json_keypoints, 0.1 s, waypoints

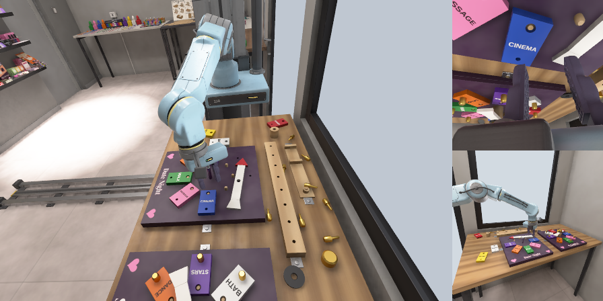R 791 -61 68, 20 10 -97, -48 88 -1, 34. Base. Camera 1169 35 471, -78 -6 -62, 1 99 -10
{"arm": {"points": [767.0, -72.9, 184.6, 804.1, -84.4, 67.9, 778.1, -37.0, 67.5]}, "base": [0.0, 0.0, 0.000]}

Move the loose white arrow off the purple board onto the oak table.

{"arm": {"points": [766.6, -60.5, 178.0, 803.2, -56.1, 60.7, 758.9, -25.1, 60.4]}, "base": [0.0, 0.7, 0.000]}
